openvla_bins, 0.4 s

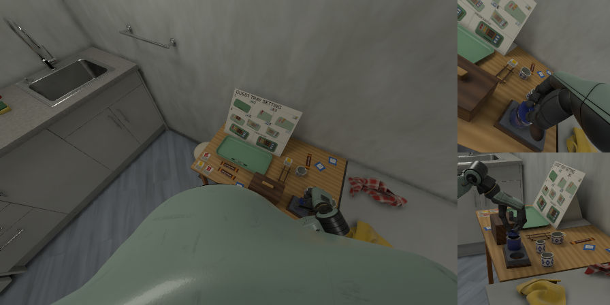R 370 238 724, 0 52 85, 56 -70 43, 6, tips 20 42 149, 31 67 150, 8 66 150, -13 51 69. Base. Camera 858, 0 -52 -85

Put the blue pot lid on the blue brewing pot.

128 131 135 128 128 128 0 128 128 128 128 128 128 128 128 128 128 128 128 128 128 128
